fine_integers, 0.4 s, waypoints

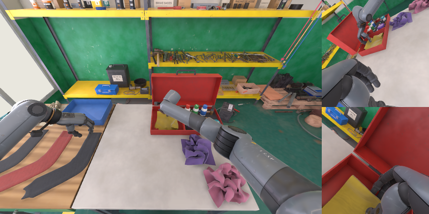R 738 -45 862, -8 0 -100, 100 -1 -8, 26, tips 17 25 123, 25 68 124, 6 68 124, -13 40 67. L 486 373 975, 0 1 -100, -56 83 1, 28, tips 17 -24 123, 26 -69 124, 6 -69 124, -13 -40 66. Base. Head 0 42. Camera 134 1 1462, 74 0 -67, 0 -100 0
73804,-4462,86198,-21880,-21716,875,2599,1657,2540,12335,2542,6780,12424,560,6798,12423,-1309,4001,6657,48575,37346,97459,-9262,30015,106,2825,1700,-2445,12333,2557,-6936,12430,560,-6904,12447,-1311,-4027,6636,0,0,0,13,7341

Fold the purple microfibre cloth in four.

72378,-4428,92086,-22162,-21968,323,2584,1667,2550,12336,2553,6840,12422,560,6789,12425,-1331,4022,6613,48560,37329,97477,-9261,30012,108,2799,1691,-2456,12333,2547,-6984,12421,560,-6886,12440,-1325,-4062,6631,21,0,3,-7,7337
